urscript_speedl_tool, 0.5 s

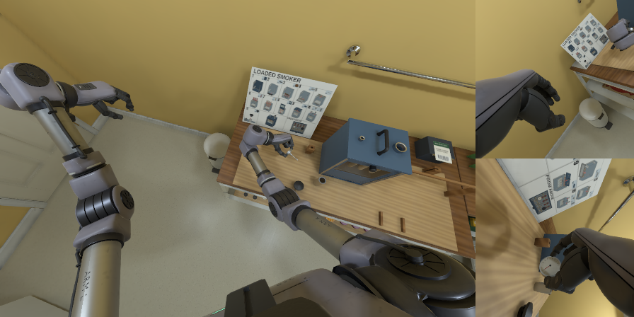R 252 723 320, 57 63 -52, 74 -13 65, 23, tips 14 20 124, 23 72 125, 5 44 64, -12 41 57, -27 39 52. L -400 460 356, 5 100 8, -62 10 -78, 28, tips 15 -25 125, 22 -69 126, 5 -68 125, -11 -41 66, -27 -38 59. Base. Camera 838, 0 93 36, 100 0 0

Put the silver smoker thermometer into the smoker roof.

speedl(in_tool([-0.053, 0.098, -0.162, 0.16, 0.82, 0.22]), a=5) # right
rq_move(233) # right
set_thumb([0.000, 0.000, 0.000]) # right
set_index([0.000, 0.000, 0.000]) # right
set_middle([0.000, 0.000, 0.000]) # right
set_ring([0.000, 0.003, -0.003]) # right
set_little([0.000, 0.000, 0.000]) # right
speedl(in_tool([0.000, 0.000, 0.000, 0.00, 0.00, 0.00]), a=5) # left
rq_move(181) # left
set_thumb([0.000, 0.000, 0.000]) # left
set_index([0.000, 0.000, 0.000]) # left
set_middle([0.000, 0.000, 0.000]) # left
set_ring([0.000, 0.000, 0.000]) # left
set_little([0.000, 0.000, 0.000]) # left
set_base([0.000, 0.000, 0.000])
